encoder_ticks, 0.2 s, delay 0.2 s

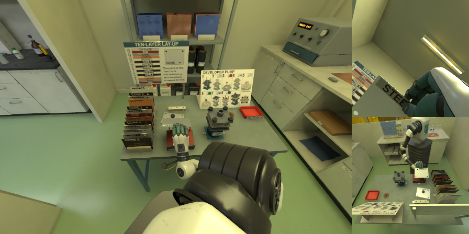R joints -30 26 92 -123 -78 132, 305 -404 190, 68 -73 4, 8 12 99, 0, tips 16 42 123, 22 53 125, 4 51 125, -12 51 120, -28 51 109. Torso joints 441. Base. Head -52 46. Camera 39 -68 706, 43 -54 -72, -78 -62 0
1704,2343,3095,654,1162,3555,0,16,42,123,22,53,125,4,51,125,-12,51,120,-28,51,109,441,0,0,2048,1460,2569

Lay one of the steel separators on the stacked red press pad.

1681,2327,3005,591,1078,3645,0,19,74,105,19,33,115,5,42,120,-12,48,119,-28,51,109,442,0,0,2048,1461,2569
